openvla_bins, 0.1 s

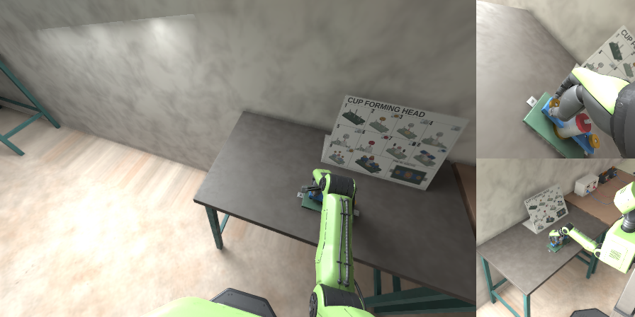R 287 119 776, 6 63 77, 18 -77 61, 10, tips 13 30 124, 16 64 125, 6 45 62, -10 43 56. Base. Camera 752, 0 -62 -78

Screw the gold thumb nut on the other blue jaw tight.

128 128 128 128 128 128 27 127 127 128 127 129 128 128 128 128 128 128 128 128 128 128
